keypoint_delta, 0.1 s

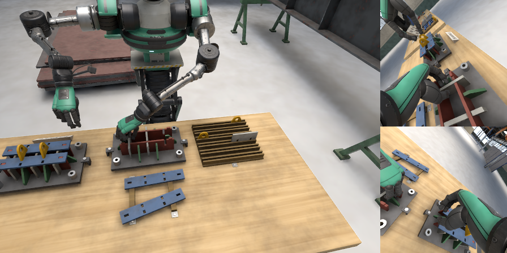R -410 599 649, 0 100 0, 20 0 -98, 17, tips 15 31 125, 24 63 125, 6 63 125, -10 41 66, -21 39 59. L -232 708 679, -5 100 1, 98 4 21, 16, tips 15 -30 125, 24 -61 125, 6 -62 124, -10 -41 63, -22 -39 56. Base. Camera 794, 3 68 73, 100 -4 0

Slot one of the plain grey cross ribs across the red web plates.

R500500500499500504501500495t500500500i500501500m500500500r500500500l500500499 L503482500505501501496501499t500499500i500499500m500498501r500500500l501500501 B500500500
